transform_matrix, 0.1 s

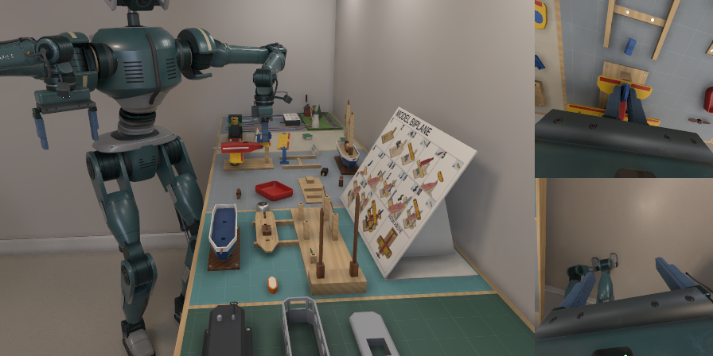R 371 -349 230, -2 0 -100, -1 -100 0, 106. L 308 312 98, -1 0 -100, 80 -59 0, 13. Base. Camera 1470 -646 500, -72 60 -34, 64 77 -2
right matrix: 1.000 -0.006 -0.021 0.371 -0.006 -1.000 0.000 -0.349 -0.021 0.000 -1.000 0.230; gripper: 0.106
left matrix: 0.594 0.805 -0.006 0.308 0.805 -0.594 -0.001 0.312 -0.004 -0.005 -1.000 0.098; gripper: 0.013
base: 0.000 0.000 0.000

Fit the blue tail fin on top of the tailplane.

right matrix: 1.000 -0.006 -0.020 0.371 -0.006 -1.000 0.000 -0.349 -0.020 0.000 -1.000 0.231
left matrix: 0.593 0.805 -0.007 0.308 0.805 -0.593 -0.001 0.312 -0.005 -0.005 -1.000 0.098; gripper: 0.026
